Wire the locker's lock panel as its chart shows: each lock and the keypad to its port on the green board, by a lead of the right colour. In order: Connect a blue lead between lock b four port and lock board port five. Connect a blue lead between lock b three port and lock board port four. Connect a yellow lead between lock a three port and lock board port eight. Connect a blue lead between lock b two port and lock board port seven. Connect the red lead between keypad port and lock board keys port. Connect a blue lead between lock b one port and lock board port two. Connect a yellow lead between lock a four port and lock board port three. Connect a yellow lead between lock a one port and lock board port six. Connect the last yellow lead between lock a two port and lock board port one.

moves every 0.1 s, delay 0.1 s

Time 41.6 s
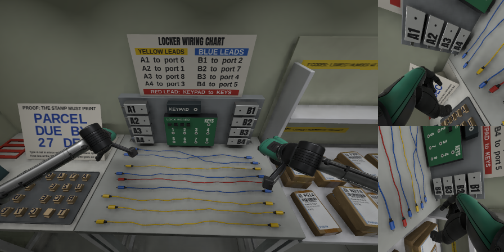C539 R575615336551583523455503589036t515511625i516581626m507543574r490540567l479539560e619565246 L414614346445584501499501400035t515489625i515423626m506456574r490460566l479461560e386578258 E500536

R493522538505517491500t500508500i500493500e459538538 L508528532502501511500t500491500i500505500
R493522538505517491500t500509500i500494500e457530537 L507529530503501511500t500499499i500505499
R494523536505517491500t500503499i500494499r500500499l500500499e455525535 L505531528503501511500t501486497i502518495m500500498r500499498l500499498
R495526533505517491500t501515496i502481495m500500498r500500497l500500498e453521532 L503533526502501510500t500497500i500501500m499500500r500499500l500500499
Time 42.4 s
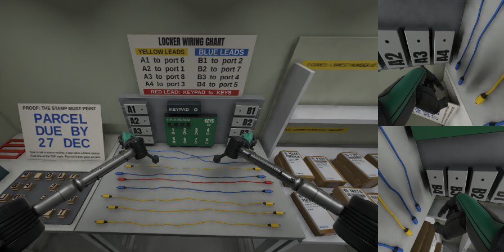C539 R572636365576565499505496600006t516531623i516560624m506543574r490540565l479539559e584588273 L418639370423564505497505400008t515471624i516440624m506456573r490460565l479461559e409589274 E500536

R501521515t499494501 L500512508
R501513509 L500507505
R501506504 L500503502
hold
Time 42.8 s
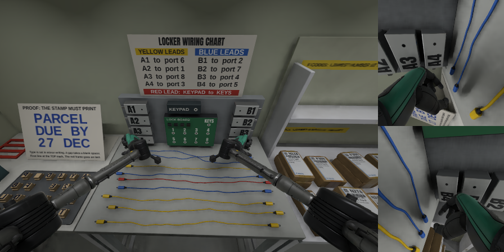C539 R572645371578563497508495600012t515528624i515565625m506543574r490540566l478539560e574589278 L418645374423563505497505400014t515473624i515433625m506456574r490460566l479461560e415589276 E500536

hold
R500500500
hold
R500501500 L500501500
R501502499 L501502501
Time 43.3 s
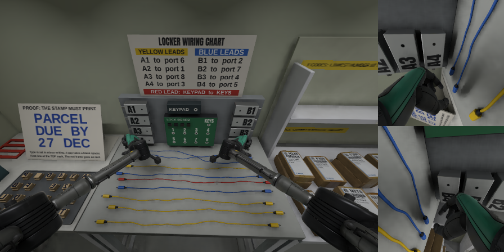C539 R572645372577563497507495600012t515528624i515566625m506543574r490540566l478539560e574589278 L418645375423564506497505400014t515474624i515433625m506456574r490460566l479461560e415589276 E500536

R501505497 L502506502
R502509496501501501500 L503509503
R502512496 L503513503
R501514497 L503514502
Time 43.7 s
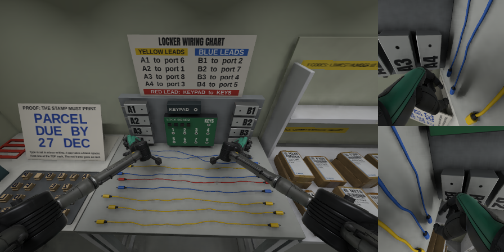C539 R572647371577564497508495600012t515528624i515566625m506543574r490540566l478539560e573590278 L418647375423564505497505400014t515474624i515433625m506456574r490460566l479461560e417590277 E500536

R500513499 L501513500500501500500
R500509499 L501509500
R500504500 L500505500
hold
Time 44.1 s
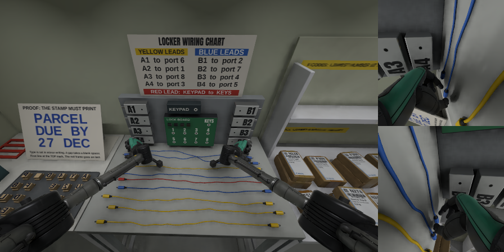C539 R572653370577564497508494599012t515528624i515566625m506543574r490540566l478539560e572591277 L419653376423564506496505400014t515474624i515433625m506456574r490460566l479461560e420591278 E500536

hold
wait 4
R501499499
hold
hold
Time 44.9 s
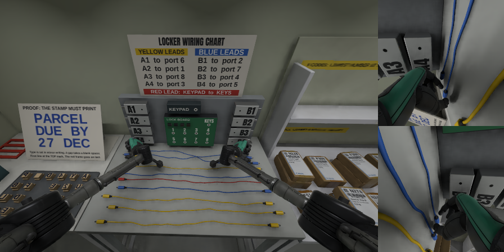C539 R572653370577564497508494599012t515528624i515566625m506543574r490540566l478539560e571591277 L419653376423564506496505400014t515474624i515433625m506456574r490460566l479461560e420591278 E500536

hold
L500501500
L500503500
L500505500
L500506500
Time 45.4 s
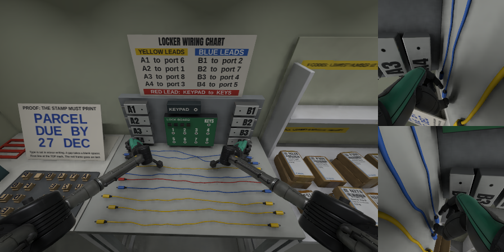C539 R573653370577564497508494599012t515528624i515566625m506543574r490540566l478539560e572591277 L419654376423564506496505400014t515474624i515433625m506456574r490460566l479461560e421591278 E500536

L500499500
Lt503500501
L499499500
Lt501500500
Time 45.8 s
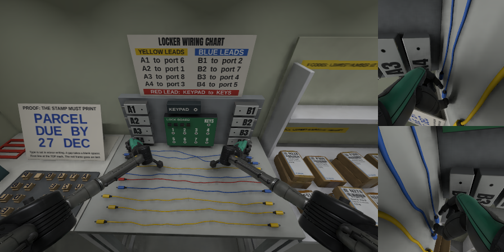C539 R573653370577564497508494599012t515528624i515566625m506543574r490540566l478539560e572591277 L419654376423564506496505400014t514474624i515433625m506456574r490460566l479461560e421591278 E500536

hold
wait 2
R500501500
R500504500 Lt502501500
R500506500
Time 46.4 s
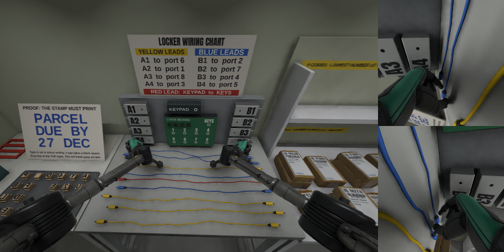C539 R573653370577564497508494599012t515528624i515566625m506543574r490540566l478539560e572591277 L419654376423563506496505400014t514473624i515433625m506456574r490460566l479461560e421591278 E500536

R500506500
R501499500
Rt504500501 Lt502501501
hold
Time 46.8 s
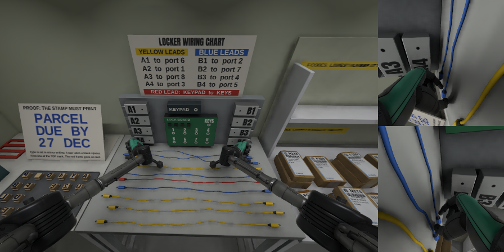C539 R573654370577564497508494599012t514527624i515566625m506543574r490540566l478539560e571591278 L419654376423564506496505400014t514473624i515433625m506456574r490460566l479461560e421591278 E500536

Lt503501501
R500500499
Lt503501500
Rt501505500i500497500 Lt501495500i500504500
R500501500t501505500i500496500 L500501500t501494500i500505500
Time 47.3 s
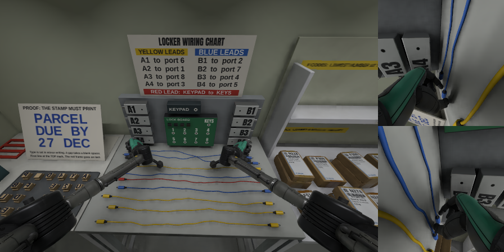C539 R573653370577564497508494599011t514528625i515566625m506543574r490540566l478539560e571591277 L419654376423563506496505400014t514473625i515433625m506456574r490460566l479461560e421591278 E500536

R500502500t501506500i500496500
Rt501506500i500496500 L500501500t501494500i500505500
Rt501506500i500496500 Lt501494500i500505500
Rt502506499i500496500 Lt501494500i500505500
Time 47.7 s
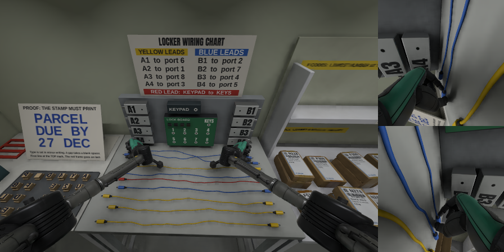C539 R573654370577564497508494599005t513533625i516561625m506543574r490540566l478539560e571591277 L419654376423564506496505400006t514468625i515438625m506456574r490460566l479461560e421591278 E500536

Rt502503499 Lt502493500i501506500
Rt503506498i501496498m500500499r500500499l501500499 Lt502495499i501504499
Rm500500497r500500497l501500498 Lt502494498i501505498m500500498r500500498l500500498
Ri501495499l501500497 Lm500500497r500500497
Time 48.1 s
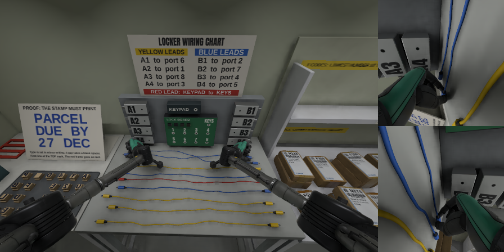C539 R572654370577564497508494599001t513535625i516560626m506543574r490540566l479539560e571591277 L419654376423563506496505400002t513465626i516441626m506456574r490460566l479461560e421591278 E500536

R500497499t502506499m500500497r500500497 L500498499m500500497l501500497
R499494497m500500497r500501498l500501498 L501493497m500500497r500500497
R499490494500496500500 L502487493500503500500m500500497l501499498
R498488492500491500500 L503483490500507500500
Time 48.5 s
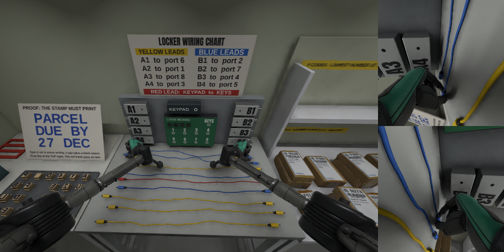C539 R572653369577564497508494599001t514536625i516560626m507543570r490540562l479539556e572592276 L420653375423564506496505400001t514465625i516441626m506456571r490460563l479461557e420591277 E500536

R497486490500487499500 L505480486500512501500
R496486488500484499500 L509479484500515501500
R495486487499482499500 L514483482499517501500
R494488487499481499500 L519487483499518501500
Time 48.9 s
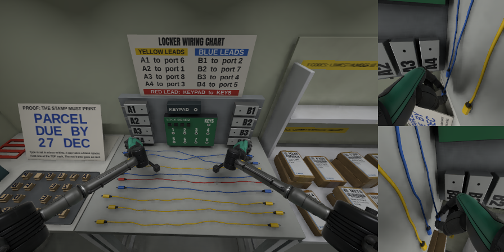C539 R571648367577563510492494599001t514536625i516560626m507544569r490541562l479540556e583591271 L422646371424563518481505402001t514465625i516441626m506456569r490459561l479460556e408591271 E500536

R493489487499482499500 L523492485500519501500
R492490486500482499500 L525496486500519501500
R491492485500482500500 L527498486500518501500
R490493485500482500500 L528499487499518500500
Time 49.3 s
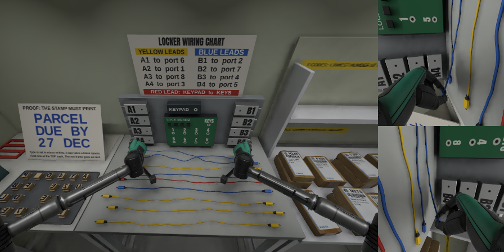C539 R568643362573562529466495594001t514536625i516560626m507544569r490541562l479540556e595588263 L431642365431562536457504410001t514465625i516441626m506456569r490459561l479460556e399589265 E500536

R490495485499482499500 L528500487499518500500e489493495
R489496485499482499500 L527500488500519501500
R489497486499482499500 L527499488500519501500
R489497486500481500500e518484490 L527500488500518500500
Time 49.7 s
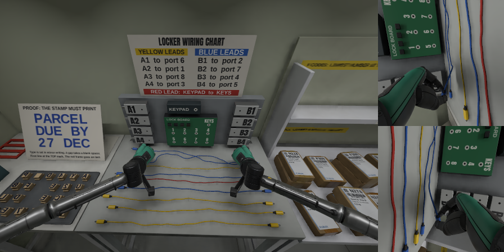C539 R563640357564562547443496582001t514536625i516560626m507544569r490541562l479540556e604583257 L443642361441562553435503424001t514465625i516441626m506456569r490459561l479460556e395586262 E500536

R490498488500481500500t500505499m500500499r500501499l500500499e516483491 L528500487499518500500
R491498490500482500500 L527500488499518501500
R492498495499482499500 L527498489500519501500
R493500498499482499500 L526500489500519500500
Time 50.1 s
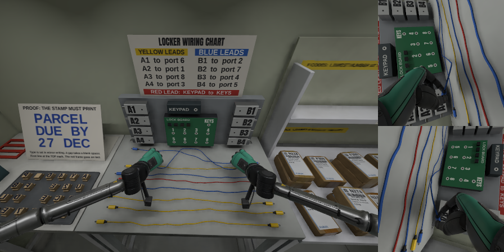C539 R558640353550561561424497565001t514536625i516560626m507544568r490541561l478540555e610577253 L454642356456561565418502443001t514465625i516441626m506456569r490459561l479460556e393585261 E500536

R495500504500482500500 L525500492500519500500
R496502508500482500500 L524500496500518500500
R498502512500481500500 L522501502499518501500
R499502514499481499500 L520502510499519501500
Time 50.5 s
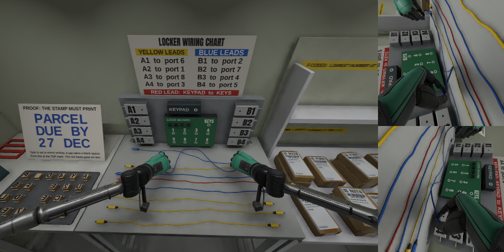C539 R555640354534561572410498544001t513536625i516560626m507544568r490542561l478540555e613573253 L465642353474561575406502466001t514465625i516441626m506456569r490459561l479460556e391582262 E500536

R500502516499482499500 L517503517499519500500
R500502518500482500500 L514504522499518500500t500495498r500499499l500500499
R500502519500482500500 L512503529500515500500
R501501519499483500500 L512502534500512500500
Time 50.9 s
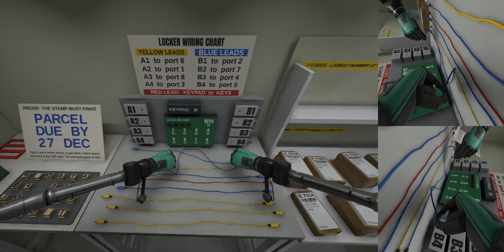C539 R554641360515561578402499519001t513536625i516560626m507544568r490542561l478540555e612568259 L473643359493562578400500491001t514465625i516441626m506456569r490459561l479460555e394577271 E500536

R502499523499488500500 L509501535500507500500
R502500527 L505500533
R500500524 L502500524
R499500516 L501499516
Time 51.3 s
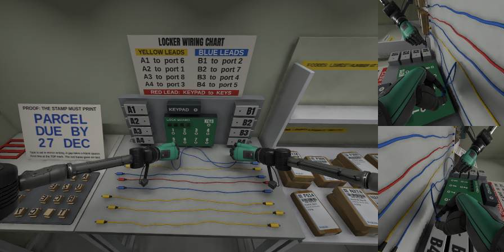C539 R554641368501561579400500502001t513536625i516560626m507544568r490542561l478540555e608564269 L477644371502561579400500503002t514465624i516442626m506456569r490459561l479460555e403570283 E500536

R499499508 L500499507
L500499503
L500500500
hold
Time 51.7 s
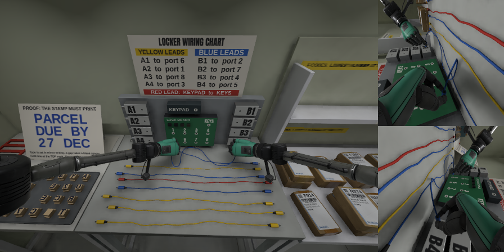C539 R554641374501562579400500502001t513536625i516560626m507544568r490542561l478540555e605564273 L478644377502561579400500502002t514465624i516442626m506456569r490459561l479460555e407569286 E500536

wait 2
R501499502 L499500501
R501499505498500500500 L499500503499500500500
R500498507 L500500504499501500500
R500498507498500500500 L500500504
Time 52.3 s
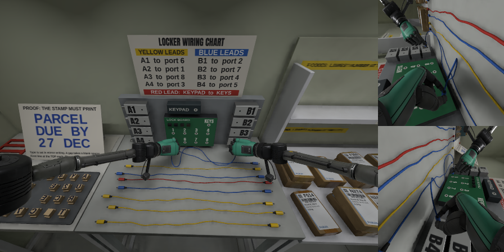C539 R554641375502562578400500502001t513536625i516560626m507544568r490542561l478540555e604564274 L478644378502562579400500502002t514465624i516442626m506456569r490459561l479460555e407568287 E500536

R501499507497501499500 L499500504
R501498507 L499499504
R500498506499500500500 L499500504
R500499504 L500500504
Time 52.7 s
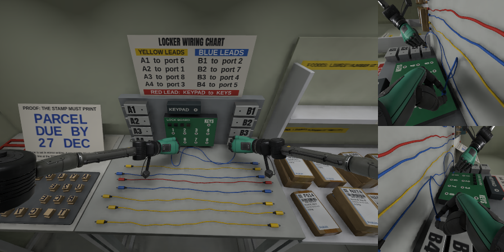C539 R554641378502565576400500503001t513536625i516560626m507544568r490542561l478540555e602561277 L478644379503562578400500503002t514465624i516442626m506456569r490459561l479460555e409567288 E500536

R500499505 L501500504
R500499504 L500500503
L499500502
hold
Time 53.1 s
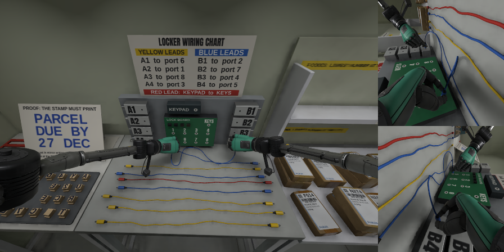C539 R554641380502565576400500503001t513536625i516559626m507544568r490542561l478540555e601562279 L478644381503562578400500503001t514465624i516442626m506456569r490459561l479460555e410567289 E500536

R500500501
hold
hold
Rt501507498i501492497r500500499 Lt500493499i501507498m500500499
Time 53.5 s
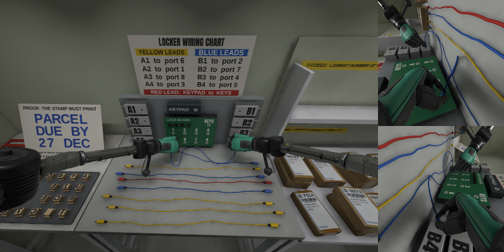C539 R554641380502565576400500503001t513536625i516559626m507544568r490542561l478540555e601561279 L478644381503562578400500503001t514465624i516442626m506456569r490459561l479460555e410567289 E500536

Rt502510497i502489496m500501498r500500498l500501498 Lt501491498i502509497m500500497r500499498l500500499
R500501502t502512496i502488495m500500497r500500497 L500499502t501489497i502511496l500499498
R500501503t502508497i501493497m500500497l501501498 L500499504t501488496i502512496m500500497r500499497
R500500505t501507498i500494498m500500498r499501498 L501499505t501486495m500500497l500499498
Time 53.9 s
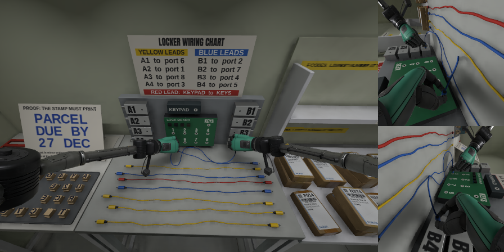C539 R554641380502565576400500503000t514536625i517558625m507544567r490542559l478541553e600562279 L477644381503562578400500503001t514465625i517443625m506456566r490458559l478459554e410567289 E500536

R500500506t501509497i501493498l500500499 L500500506r499499498l500499498
R500500507t500510497i501491497m500501499 L500500507m500499498r499499498
R501500507t500511497i501490497m500501499r500501499l500500499 L500501508t501487496i501513495
R501500508t499512496i501488496m500501498 L500500509
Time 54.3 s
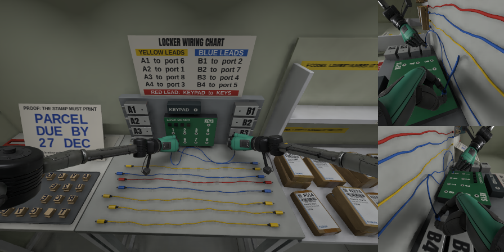C539 R554641382502565576400500503000t515536625i516559625m507544565r490542557l478541552e599562280 L478644383503562578400500503000t514464624i517442625m507456564r490457557l478458551e411567291 E500536

R501500509t500513496i502487496l500501499 L499501510
R501501509r500500499 L499500510
Rt500513496
R501503503 L499502504
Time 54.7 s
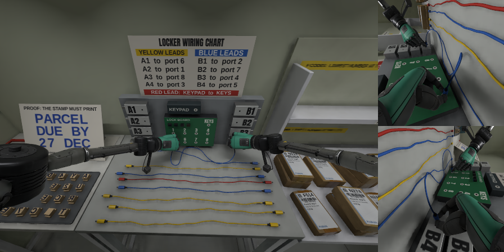C539 R554640384502565576400500502000t515537624i516557625m507545563r490543556l478542551e598562282 L478644385503562578400500503000t515464624i516444625m507455563r490457556l478458551e413566292 E500536

R501503501 L499504500t501491497i502510497
R501503498 L499504497t502497499i501504499m500500501r500500501
R501503496 L499504496m500501502r500501502l501501502
R501503495 L499504494m500501503r500501503
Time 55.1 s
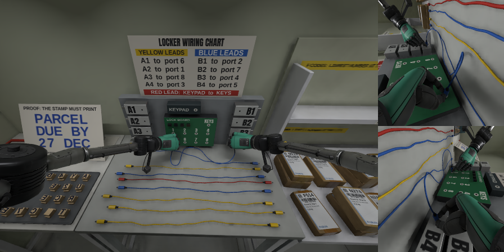C539 R554640383502565576400500503000t513538624i516557625m507545563r490543556l478542551e599562281 L478643384503562579400500503000t513461623i517445625m507455563r490457556l478458551e412566291 E500536

Lm500501503l501501502
Rt504509497i502488495 Lt503498500r500501502
R500502497t505510497i502487495 Lm500500502l500501501
Rt505505499i501491497
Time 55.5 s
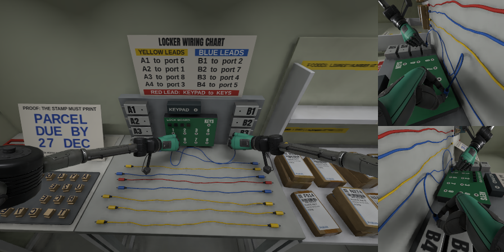C539 R554640382502565576400500503000t511540623i516557625m507545563r490543556l478542551e599562280 L478643383503562579400500503000t512461623i516444625m507456566r490458559l479459553e411567290 E500536

Rt504505499i500496499m500499502r500500502l501499501 Lt504497499i501507498
hold
R500500500500500500500m500499504r500499503l501499503 L500500500500500500500
Ri501496499
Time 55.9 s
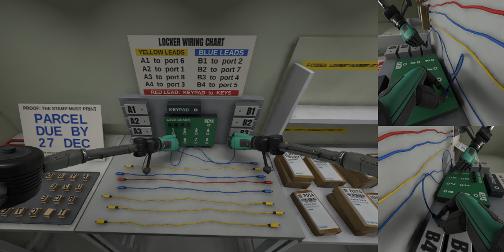C539 R554640382502565576400500503000t512542623i516555625m507544564r490543558l478541552e600562280 L478643383503562579400500503000t513461623i516445625m507456568r490459560l478460554e411567290 E500536

hold
Ri501496499
R500500500m500500501r500500501 L500500500
hold
hold
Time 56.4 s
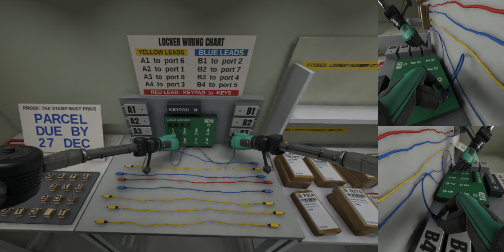C539 R554640382502564576400500503000t513542623i517555625m507544567r490542560l478541554e600561279 L478643383503561579400500503000t514461623i517446625m507456568r490459560l478460554e411566290 E500536

Lt502496499i501504498
Rt502504499
Rt502502499i500497499m500500501r500499501l501499501 Lt501498500i500502500
Rt502495500i499503500m500499503r500500502l501499502 Lt500501500i500500501
Rt502489501i499509501m499500505r500501503l501498503 Li500499500
Rt502487501i499510501m499500505r500501503l500499503 Lt500502500i500498500
Rt501488501m500500503r500500502 Lt501503500i500498499
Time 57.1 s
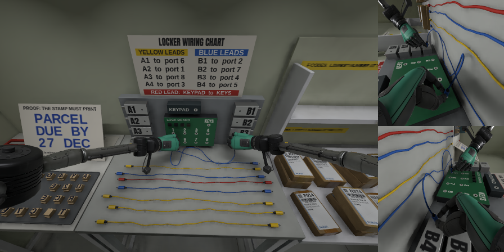C539 R554640382502565576400500503000t514538623i516557625m507543571r490542562l479539556e600561280 L478643383503561579400500503000t514462624i517445625m507456568r490459560l478460554e411566290 E500536

Rt500495500m500500502l500500502 Lt500504500i499497500
Rt500499500r500499501 Lt501508500i499492500m500500502r500500502l500500502
Lt501507501i498490501r500502503l501501503
Rr500499501 Li499493501m500499503r500502503
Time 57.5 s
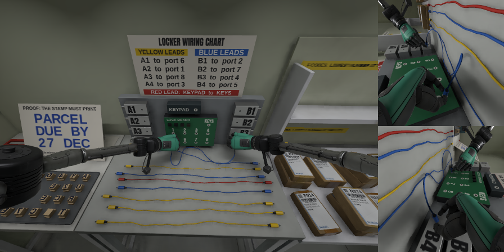C539 R554640382502565576400500503011t515528624i516564626m506544574r490541564l479539559e600561279 L478643383503562579400500503005t514468624i516439625m507456569r490459561l478460555e411566290 E500536

Rr500499501 Li499498500m500500502r500501503l501501503
R500501499 L500501499m500500502
R500504497 L499503497i500501500m500500502r500500502
R500504496r500500501 L499504497499500500500r500500502l500500501
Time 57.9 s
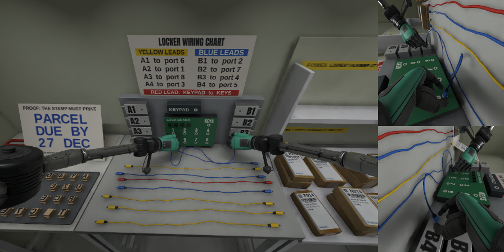C539 R554640381502565576400500503011t515529624i516564626m506544574r490540565l479539559e600562279 L478643383503562579400500503011t515472624i515435625m507456571r490460564l479461558e411566290 E500536

R500503496 L500502498m499500502r500499501
R500501497 L501500499500500500500r500499501
R500501497500501500500 L500501499
Lm500501501
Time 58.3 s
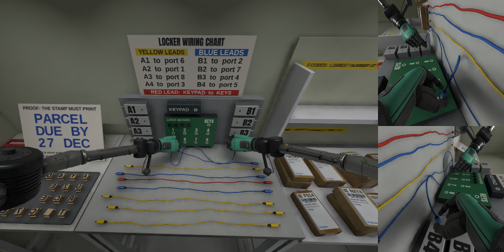C539 R554641380502565576400500503011t515529624i516564626m506544574r490540566l479539559e600562279 L478644382503562578400500503011t515472624i515435626m506456573r490460566l479461559e411567290 E500536

hold
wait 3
R499501500t500503500i500496500 Lt500496500i500504500
Rt500504500i500495500 Lt500495500i500506500
R500501500t500504500i500494500 Lt500495500
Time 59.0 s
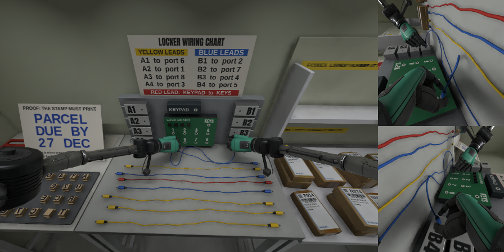C539 R554641380503565576400500504010t515529624i516564626m506544574r490540566l479539559e601563278 L478644382503562578400500503010t515471624i515436626m506457574r490460566l479461559e411567289 E500536

Rt500504500i501494500 Lt500495500i501506500
R500500500t500504500i501494500 Lt500495500i501506500
Rt500499500i500498499 Lt500498499i500503499
Rt500503499i500495498m500500498r500500498l500500499 Lt501495498i501505498m500500498r500500498l500499499
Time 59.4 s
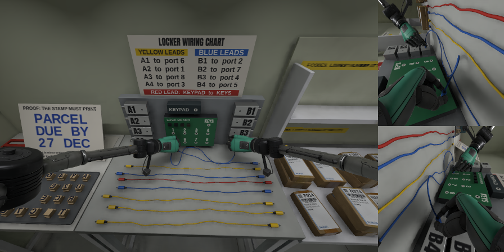C539 R554642380502565576400500504003t515533624i516558626m506544574r490540566l479539559e600563278 L478644382503562578400500503002t515466625i516442626m506457574r490460566l479461559e411567290 E500536

Rm500500497r500500497l500501498 L500500500m500500497r500500497l501499498
Rt501506499i501495499 Lm500500497l501500497
R500499500t501509498i502491498m500500497r500500497l501500497 L500499499t501492498i501508497m500500497r500500497l501500497
R500498500t501512497i502489497m500500497r500500497l501501498 Lt501489497i501510496m500500497r500500497
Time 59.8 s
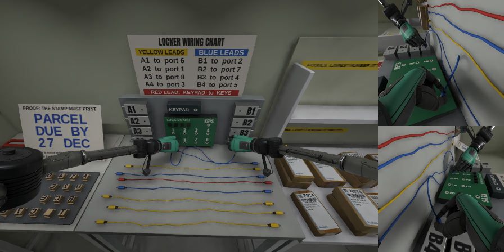C539 R554642380503565576400500504003t515533624i516557626m506544572r490540564l479540557e600563278 L478644382503562578400500503002t515466624i516442626m506457572r490460564l479461557e411567289 E500536

R499498501i502488496m500500497l501501498 L500499500i501511496m500500497l500500498
R499498502m500500497r500500497l500500498 L500498502t501489497m500500497r500500497l500499498
R499498504m500500497l500500498 L500498503m500500497l500499498
R500498505m500500497r500500497l500500498 L500498505i502510497m500500497r500499497l500499498
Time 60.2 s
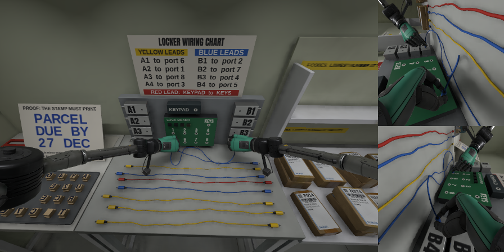C539 R553641380503565576400500504002t516534624i517556626m506544568r490540561l479540555e600562279 L478644382503562578400500503001t515466624i516443625m506456568r490460560l479460555e411567290 E500536

R501499507 L500499506
R501499508m500500497r500501498l500501498 L499500507m500500497r500499498l500499498
R501500509 L499500508
R502500509 L499500509
